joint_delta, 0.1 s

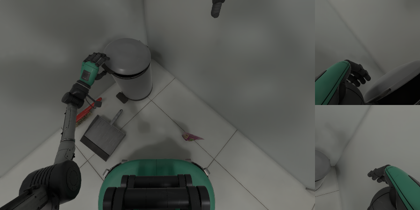R joints 90 31 -38 121 42 -114 52, 586 -113 783, 0 0 -100, 100 0 0, 96, tips 15 -12 123, 21 106 124, 4 106 125, -13 107 122, -28 104 102. L joints 35 4 17 62 118 -51 -125, 669 236 415, 76 -35 -55, -47 28 -84, 47, tips 15 -15 124, 21 -77 125, 4 -77 125, -12 -77 122, -27 -80 109. Torso joints 9. Camera 287 -1 959, 31 -1 -95, -1 -100 1

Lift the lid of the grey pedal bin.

R497501500501499502500500 L455574386663470640639497t500497500i500499500r500500500l500499500 T501
